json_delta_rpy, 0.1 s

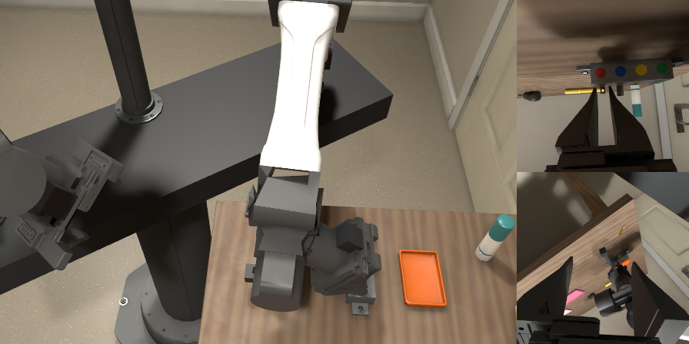R 243 -145 186, 16 56 -81, -39 79 47, 75. L 447 135 37, 45 67 -59, -84 55 -2, 15. Camera 652 -153 708, -53 31 -79, 50 86 0

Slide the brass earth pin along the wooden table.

{"left": {"position": {"x": 1.0, "y": -0.8, "z": 2.0}, "rotation": {"roll": -0.1, "pitch": -0.2, "yaw": 0.0}, "grip": 0.27}}
